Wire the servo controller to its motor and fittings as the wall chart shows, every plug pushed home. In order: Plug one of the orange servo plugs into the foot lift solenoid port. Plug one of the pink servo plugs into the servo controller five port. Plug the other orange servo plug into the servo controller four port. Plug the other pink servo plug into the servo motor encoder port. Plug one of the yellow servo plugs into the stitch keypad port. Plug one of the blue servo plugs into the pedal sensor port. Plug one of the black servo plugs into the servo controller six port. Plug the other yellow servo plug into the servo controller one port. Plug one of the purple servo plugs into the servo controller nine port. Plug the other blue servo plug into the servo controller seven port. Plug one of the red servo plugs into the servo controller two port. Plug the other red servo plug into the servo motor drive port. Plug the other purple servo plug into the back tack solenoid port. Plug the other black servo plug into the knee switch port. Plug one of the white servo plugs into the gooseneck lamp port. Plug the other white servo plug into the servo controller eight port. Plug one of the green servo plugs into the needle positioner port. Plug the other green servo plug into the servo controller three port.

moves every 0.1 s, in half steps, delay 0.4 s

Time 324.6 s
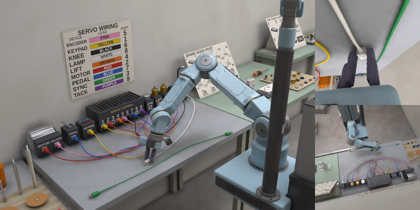C524 R484720588476591466581500442017e552627644

hold
R500468502500504500500
R498438508500514500500e528462500
R496428534500532502500e542446498
R492438564498548500500e546438492
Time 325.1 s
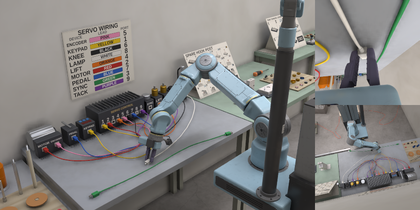C524 R484720588476591466581500442016e552627644

R490458578498556500500e538444486
R486482582500558500500e522456480
R486496582500558500500e510462474
R488498580500558500500e502464468
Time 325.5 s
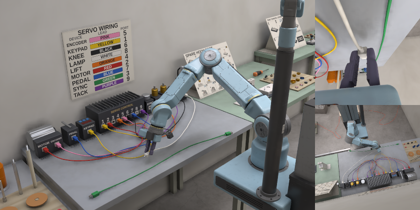C524 R484710592471591469573500432016e558619643

R488500576502558500500e494466464
R486500578502560500500e486470460
R488498576500558500500
R488498578500558500500
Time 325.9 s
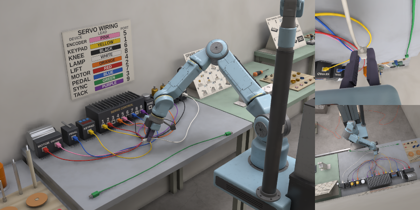C524 R482704608462591482543499409016e563609639

R488500582502560500500
R488500584502560500500
R488498588500558500500
R488500594500556500500
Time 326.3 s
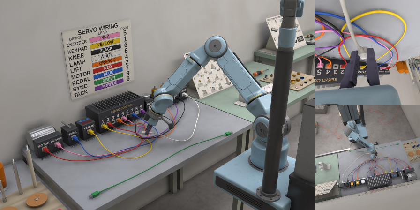C524 R479704626458591502494500400016e561603632

R487500606500554500500e480532518
R485500616500546500500e484544532
R487502620502528500500e494554546
R489508618e502560554
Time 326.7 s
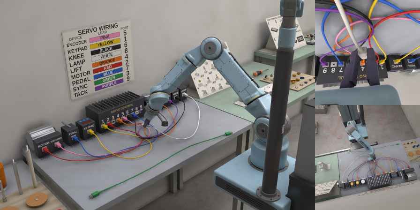C524 R477704645463591520451500413016e556603627

R489522600
R486534580
R480534552
R480526532
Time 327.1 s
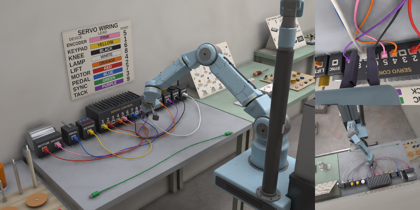C524 R474704670472591532426501433016e553612634

R486514512
hold
R500500500
hold
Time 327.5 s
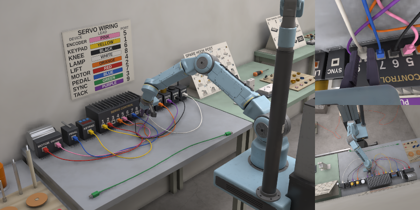C524 R471710688472591532425501433016e551626643

R500500502
R494498508498500500500
R488500514
R488500516
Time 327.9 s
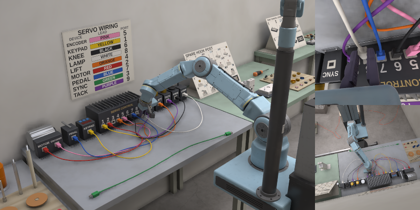C524 R469712690472590532425501433016e550629643

R488500512
R488500512
R488500512
R486500514
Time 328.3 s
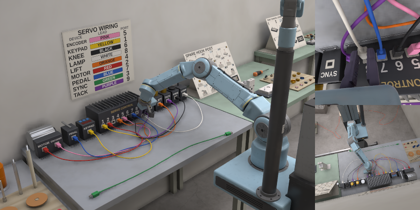C524 R468712692472591531425500433016e549632644

R484500516504500502500
R484502518504500504500
R484500518504498506500
R484500520
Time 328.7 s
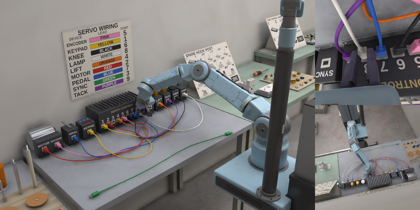C524 R465712694472591531425500433016e548635644

hold
hold
R492500510504498502500
R500500500500500500500
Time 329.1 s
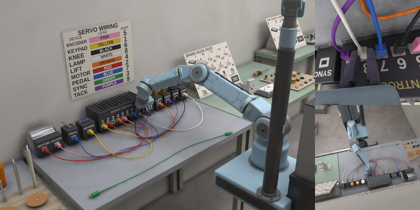C524 R465712695473591531425500434016e546638644

R502500498
R502500498500500500510
R502500498500500500505
hold
hold
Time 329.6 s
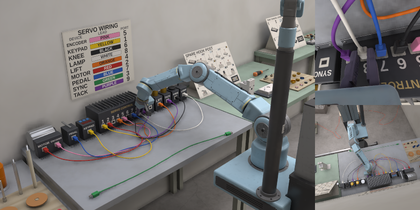C524 R465712695473591531425500434016e547637644

R502496498
R510478490
R522458478500504500504
R550454466500516500500e534418484
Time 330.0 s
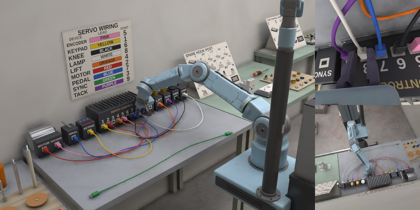C524 R465712694473591531425500434021e547636644

R578466458500528500500e542404474
R598478454500540500500e540400460
R606490449500546500500e530410450
R608498449500550500500
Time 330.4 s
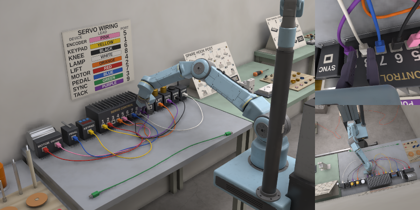C524 R466709693473591531425500434021e549630643

R610502453500554500500
R608502453498556498500
R608502453498558498500
R610502453500560500500
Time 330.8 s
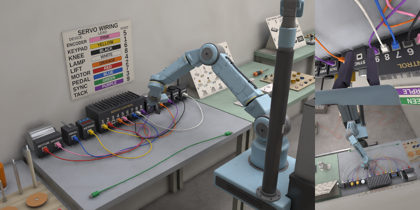C524 R487702682482591538409500458025e557609635

R608500453500560500500e516464462
R610500453500560498500e522468470
R610502455500560498500
R610502453500558498500
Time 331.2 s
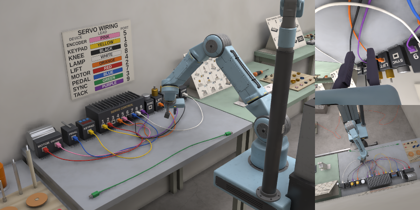C524 R511702671499591541400500498025e560596623

R614502451500556500500
R614502451498554500500
R614504453498552498500
R604512461500542498500
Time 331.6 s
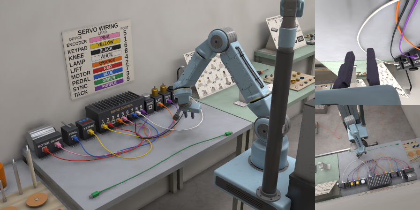C524 R531702663515591539407499536025e564589615

R592522468500534500500
R568532482500524500500
R538536498498514498500e488520530
R518526504498508498500
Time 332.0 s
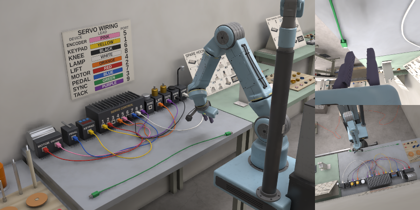C524 R559702651531591528433500574025e571583610

hold
hold
R498500500
R500504502
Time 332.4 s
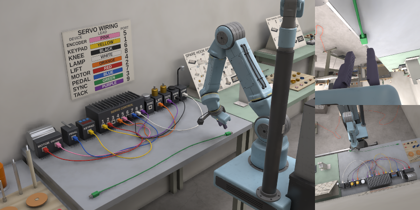C524 R574708646536591522448500586025e570585613

R514524510500508500500
R526548520500516500500
R526552520500512500500
R520540512500504500500
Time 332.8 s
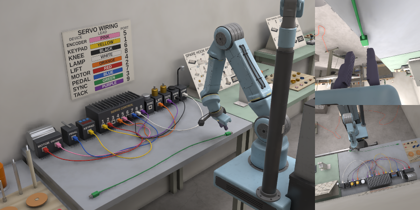C524 R575709647537591521450500586025e570586614

R512522504
hold
hold
R500500500500500500475
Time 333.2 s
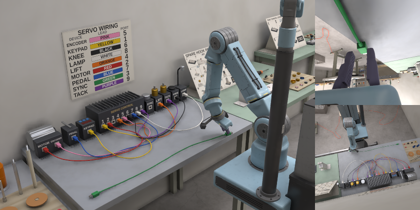C524 R579718650538591518456500590025e565592621

hold
hold
hold
hold
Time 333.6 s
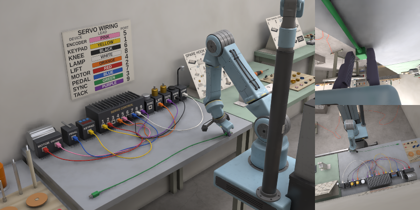C524 R580720650538591518457500590025e563595622

hold
hold
hold
R498466500500494500500
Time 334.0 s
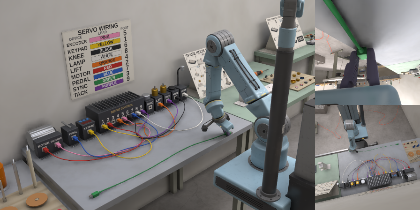C524 R580720650538591518457500590016e563595622

R490436504500486500500
R464426518500468500500
R434436536500450500500
R420460544502442500500
R416482546502438500500e496500500
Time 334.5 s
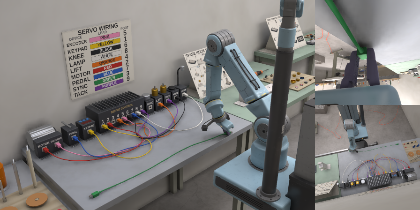C524 R580718651538591519455500589016e565592621

R418496544500438500500
R424498542500440500500
R426500540502440500500
R426500540502438500500
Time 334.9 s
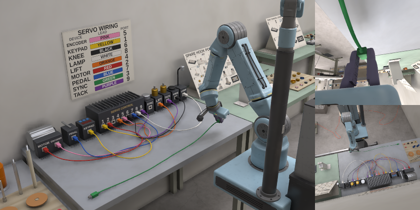C524 R568704657529591530428500570016e573584614

R426500540500438500500
R428500540500438500500
R426500540500440502500
R426498540500440502500
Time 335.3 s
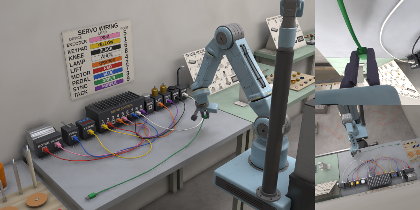C524 R553704666515591539407500536016e570586616

R426498544500442500500
R426500544500446500500
R416500550500450500500
R408500558500454502500
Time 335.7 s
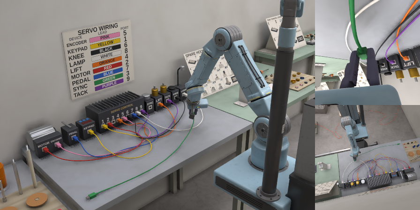C524 R537704674496591542401500489016e570590622

R402502562500468502500e504580576
R396504565e472586558
R400516561e448588540
R418530550e444584526
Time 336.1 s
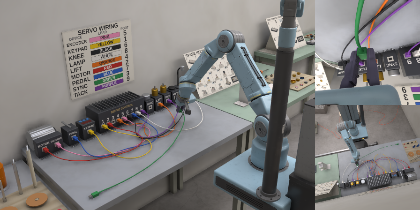C524 R518704686477591535416500445016e576598637

R440538542
R462536532
R480522520
R492510508
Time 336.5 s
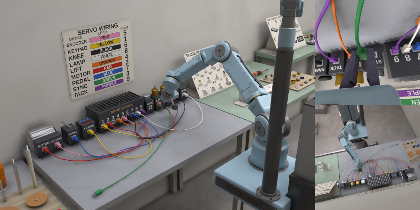C524 R499705698472591531425500433016e572616650

hold
hold
hold
R500500502
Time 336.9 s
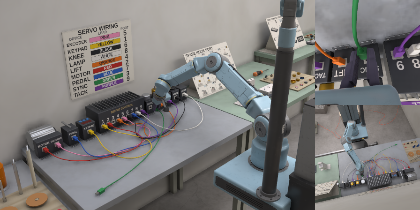C524 R487712706471590532425500434016e565629654

R494500508
R488500514500498498500
R486500514
R488500512500500500500
R488500512
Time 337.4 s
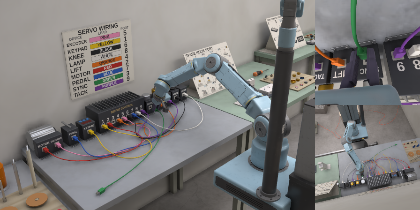C524 R487712707472590532425500434016e564630654

R488502514
R486500518502500502500
R484500518
R480502522506498504500
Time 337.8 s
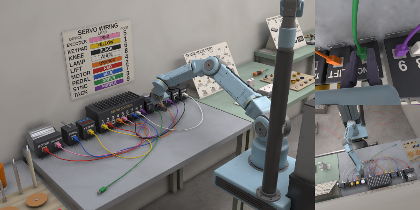C524 R484712710472591531426500433016e562634654

R482502522506498506500
R484500520
hold
hold
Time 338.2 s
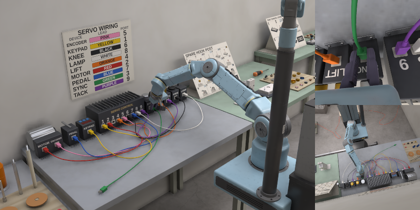C524 R483712711473591531425500434016e560637654

R492500510504500504500
R500500500500500500500
R502500498
R502500498500500500510
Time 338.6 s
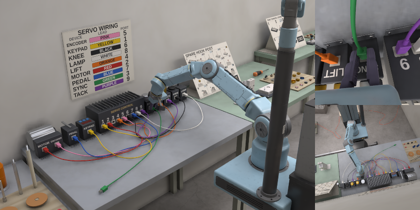C524 R482712712473591531425500434016e560638654

R502500498500500500505
hold
hold
R502496498
